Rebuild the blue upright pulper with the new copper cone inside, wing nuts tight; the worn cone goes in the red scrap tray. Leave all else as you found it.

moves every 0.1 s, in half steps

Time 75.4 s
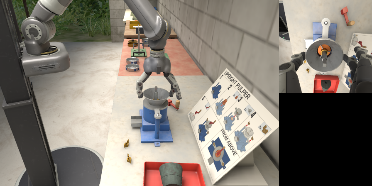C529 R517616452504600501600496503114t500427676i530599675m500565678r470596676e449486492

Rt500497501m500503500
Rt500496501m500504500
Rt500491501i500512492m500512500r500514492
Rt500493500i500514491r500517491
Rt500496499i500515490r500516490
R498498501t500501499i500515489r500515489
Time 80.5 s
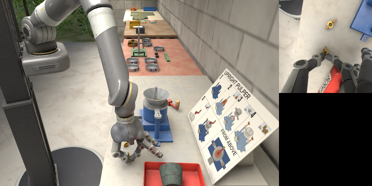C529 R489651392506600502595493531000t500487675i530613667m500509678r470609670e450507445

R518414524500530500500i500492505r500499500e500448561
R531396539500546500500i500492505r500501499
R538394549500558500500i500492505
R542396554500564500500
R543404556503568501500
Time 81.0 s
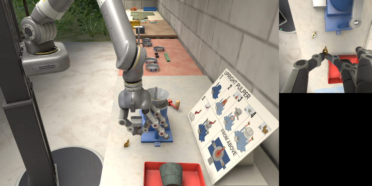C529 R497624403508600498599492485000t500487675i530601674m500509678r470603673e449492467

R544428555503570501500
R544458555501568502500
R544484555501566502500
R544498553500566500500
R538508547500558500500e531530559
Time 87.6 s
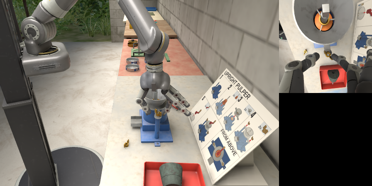C529 R513621424506600499599493486038t500469675i530624657m500530679r470624658e454492481

R454498474
R446500502
R460500531
R480500550m500495499
R512500557m500493499
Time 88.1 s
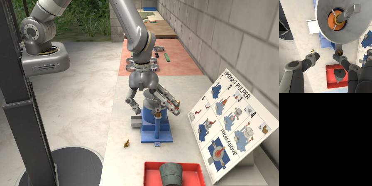C529 R504621428507600498599493485040t500469675i530624657m500532678r470624658e448486481

R539500551m500493499
R555502516m500499500
R556504485m500503501
R535504458m500505501
R506502446m500506501
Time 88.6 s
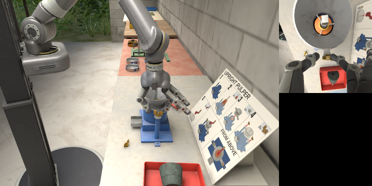C529 R515622427506600499599494486035t500469675i530624657m500527678r470624658e453491482

R475498453m500506501
R455498470
R455500495
R464500518e486482515
R478500524m500495499
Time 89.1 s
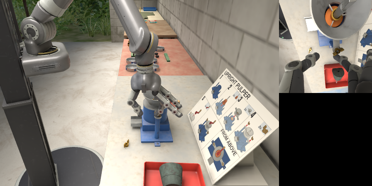C529 R505621423507600499599493486044t500469675i530624657m500536679r470624658e450488479

R488498521m500493499
R496488514m500491498
R501476510t500503500m500491498
R506478505500494500500t500511501m500486499
R509490503500486500500m500487500
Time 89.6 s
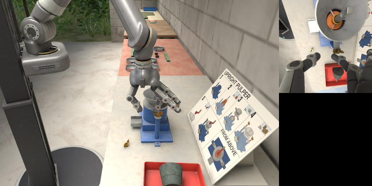C529 R505618425507600498599493488030t500474676i530624657m500528679r470624658e448486481

R517498501500472500500t500503500m500492500
R526496502501458502500t500506498i500498502m500488496r500499500
R535494506503444501500t500514495i500493506m500479492r500496503
R542492508502434499500t500520492m500474488r500493506
R536492501500440500500t500516494i500492506m500481492r500493505
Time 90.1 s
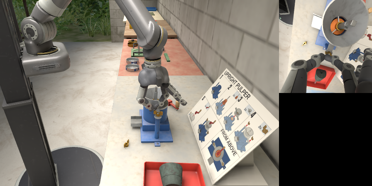C529 R513616426506600502593493536000t500487672i530618662m500505672r470616665e448488476

R529494499500452500500t500494503i500506495m500512506r500505496
R519496500500470500500t500492503m500513506r500507494
R509498501499486498500i500507494r500510492
R503498501499494498500
Rt500498501
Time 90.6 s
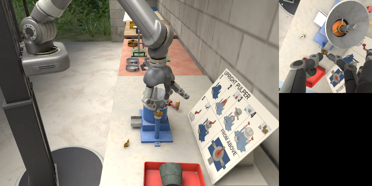C529 R517616426506600503584493554014t500480675i530624657m500518678r470622659e449489473

R502500499t500500501m500500501r500503497
Rm500499500
Rm500499500r500503497
hold
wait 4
R498506501500502500500
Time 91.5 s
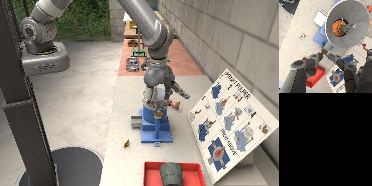C529 R517616426506600503584493554014t500480676i530625657m500517678r470622659e449489473

R498514501
R500520500503492501500
R500522500503484501500
R500518500500498500500
R501510502500522500500
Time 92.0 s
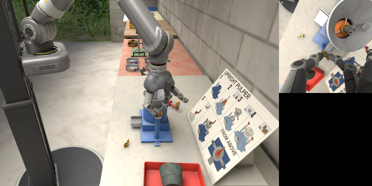C529 R517621426505600504583493555014t500480676i530625657m500517678r470622659e451492471

R501504502500550500500
R501502502500570500500
R499502504500580500500e516504543
R499502504500582500500
R501502504500584500500t500501499m500498499
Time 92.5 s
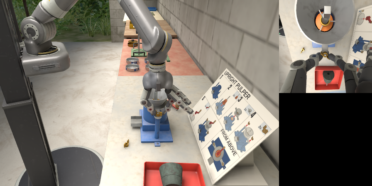C529 R517621425506600500599494490016t500479676i530625657m500519679r470622659e454493479

R501502504500584500500
R501500504500584500500t500502499
R501500504500582500500
R501500504500570500500m500497499
R503500501504556501500e517522526
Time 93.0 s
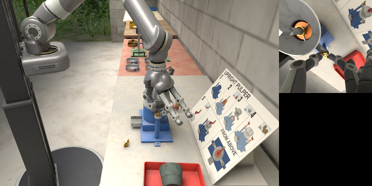C529 R516621425505600496569494428018t500479676i530625657m500520679r470622659e459497489

R503500501511546503500t500503499
R502500499513538502500t500502499r500502498
R503500501511524501500t500505498i500497502m500492497r500501499
Rt500508497i500493506m500489496r500496503
R501500504t500510497i500493506m500487496r500493506
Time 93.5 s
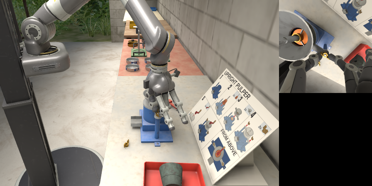C529 R517621425503600503554500416017t500478676i530620660m500519677r470618663e461500488

R500500500500500500500i500492506m500487496r500492506
Ri500492506r500494504
Ri500492506r500495503
Ri500492505r500494504
Ri500492505r500493504
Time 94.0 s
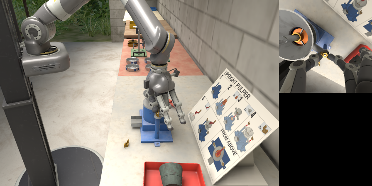C529 R517621425503600502555500417016t500478676i530608669m500518677r470608670e461500488

R501498502496494499500t500505498i500498501m500493498r500497502
R502496506489472497500t500501500i500504497m500499500r500503498
R502492506487466498500t500499500i500506497m500502500r500505497
R501482504491480499500t500498500m500502500
R498470501498494501500i500501499
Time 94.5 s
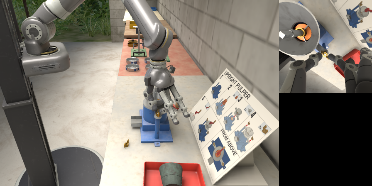C529 R517618426505600495570493429018t500477676i530613667m500519678r470609669e458496491

R492458496i500500499
R479464492500496500500i500506495r500507495
R460494487500490500500i500510493r500511492
R441532479500486500500t500501500i500510493r500511491
R424566471500484500500i500506495r500508493
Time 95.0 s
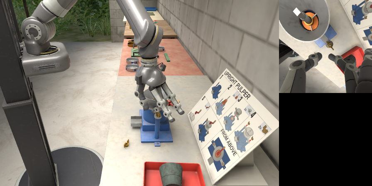C529 R506618422506600495576493435019t500477676i530622660m500519678r470619662e453491489

R413586470500480500500i500503497r500505496
R409594472500480500500i500503497r500503497
R418590473500482500500i500505496r500505496
R434574477500484500500r500503497e503518442
R451550484500488500500
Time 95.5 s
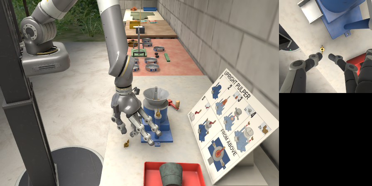C529 R485641415506600497586493450018t500478676i530624657m500519678r470623658e453494472

R473526494i500501499
R489510497
R497504499
hold
R498500501500498500500
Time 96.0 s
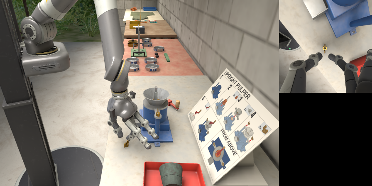C529 R483644414506600497587493451018t500478676i530625657m500519678r470624657e453495469

R498500501
hold
hold
R499508498
R499518496500498500500t500505500m500497501
R501534496t500506500m500496501
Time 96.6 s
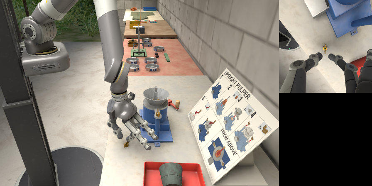C529 R482646414506600497587493452017t500479676i530625657m500519678r470624657e454496467

R501546497500498500500m500495500
R500540500t500506500m500494500
R500524500t500506500m500494500
Rt500506500m500494500
R500502500t500506500m500494500
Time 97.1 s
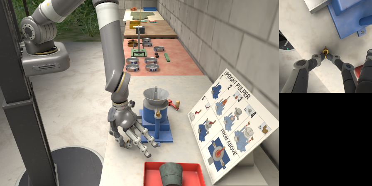C529 R482654413506600497588493453002t500487676i530625657m500512679r470624657e456501463

R500500500t500505497i500498502m500492496r500499501
Rt500509495i500494505m500484492r500493506
Rt500514493i500493506m500478488
Ri500493506r500492506
R500498500t500509496i500492506m500486494r500492506
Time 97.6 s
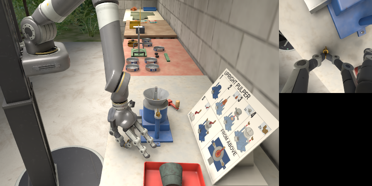C529 R482654413506600497588493453000t500488676i530619662m500510678r470618663e456501463

R500486500t500506498i500492506m500490496r500492506
R500470500i500492506r500492505
R500440500i500492505r500492505
R501412502r500492505
R505398511501498502500t500508497i500497502m500489495r500492505
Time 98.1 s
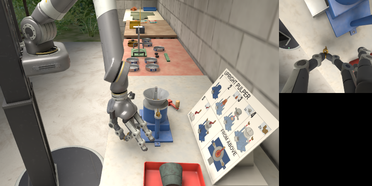C529 R483641413507600497588493453000t500488676i530606671m500510678r470605671e452493468

R512392524501496502500t500509496i500496502m500486494r500492504
R525390547500494500500t500510496m500484493
R537392572501492502500t500512495i500498501m500482492r500496502e455448585
R547398592501490502500t500513494i500497501m500480490r500497501
R557410602501490502500t500514493i500497501m500478489r500497501
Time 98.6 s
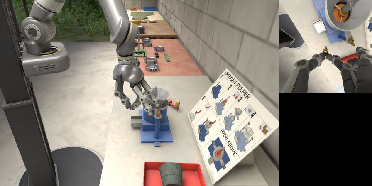C529 R490612429507600497591492458000t500488676i530602673m500510678r470597676e439478488

R557440604501488502500
R555472604501488502500i500496502
R556494606501488502500t500513494i500495502
R556504606500488500500t500509496m500484493
R552520601502488499500t500505498i500497501m500490496r500499501
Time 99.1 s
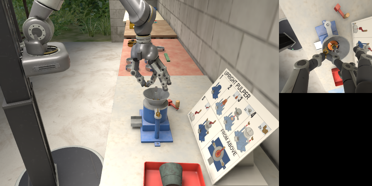C529 R506604457506600497595493469000t500489675i530595676m500510678r470594676e435476502

R548536592502490499500
R538548570500492500500t500507497m500488495
R525550547500494500500r500500499
R512536526t500509497i500501500m500486494r500501499
R502518508t500510496m500484493
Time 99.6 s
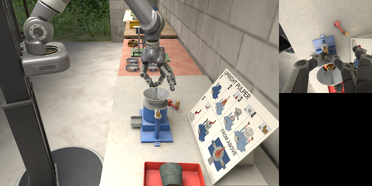C529 R515615474506600498597494475000t500488676i530594676m500510678r470593677e443482509

R500506500t500509497m500486494
Rt500506497i500499500m500490495r500500501
hold
Rr500499500
R498500501
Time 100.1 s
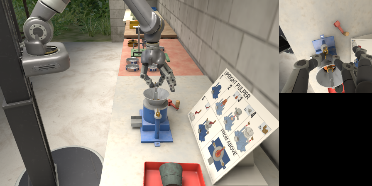C529 R515616474506600498597494475000t500488676i530594676m500511678r470594677e443483509

R496502501501498497500
R495506504501498496500
R494512502501500496500
R496516501
R498514501
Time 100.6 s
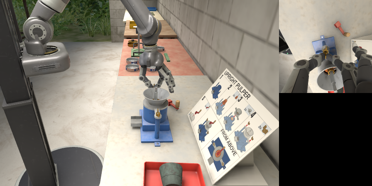C529 R514619475509600499597491476000t500488676i530594676m500511678r470594676e443482508

R500508500
R500504500
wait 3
Rt500506498m500489496r500501500
Rt500507497i500501500m500488495
Rt500503499m500494498
R498500501t500500499i500499500m500500499r500499500
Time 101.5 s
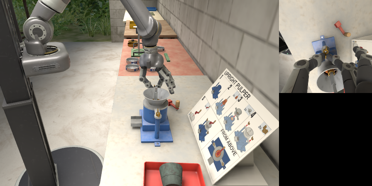C529 R514620475509600499597491476000t500488676i530595676m500511678r470595676e444483508

Rt500498500i500499500m500502500
Rt500497500m500502500
R497500499500484500500t500496500m500503500
R493500498499456503500t500492500i500509496m500507500r500509496
R487500492497442505500t500484500i500520490m500517499r500520490e499494475
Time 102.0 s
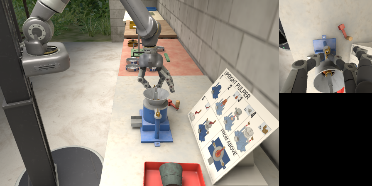C529 R513620475508600500599492491010t500484676i530596676m500516679r470595675e443482505

R485502484499444503500t500485500i500520489m500519499r500518490e497492471
R482502483500460500500i500516489m500512499r500516489
R481500485500484500500i500511491m500503500r500513490
R475500493i500511491m500498500r500511492
R466500504
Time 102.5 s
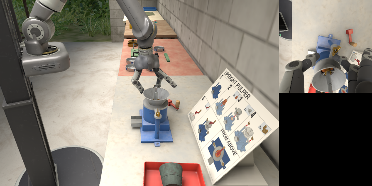C529 R507620472507600501598493521041t500469676i530621661m500534678r470623658e441479500

R462500520i500505496m500496500r500503498
R470500539i500502498m500494500
R493502552m500494500
R523502554m500496500r500501499
R546502532i500501499
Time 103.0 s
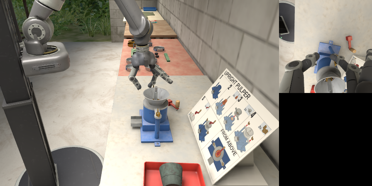C529 R505620482507600501598493520032t500469676i530624657m500524677r470623659e438477504

R556502499m500503501
R545502471m500505501
R522502449m500506501
R492500446m500506501
R464500457m500504500
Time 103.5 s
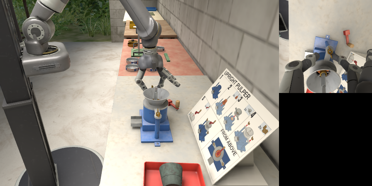C529 R511621473507600502598493521040t500469676i530625657m500532679r470623659e443481501

R449500484
R448500516m500497499
R464500540
R489500558m500492499
R519500555
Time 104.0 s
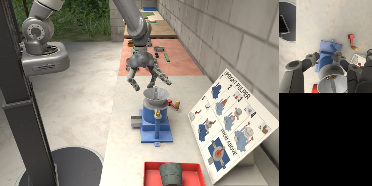C529 R503620479507600501598492520035t500469676i530625657m500527677r470623659e437477502

R547502536
R556504504
R548502472m500504501
R525500452m500505501e520516483
R494500445m500505501e506502477
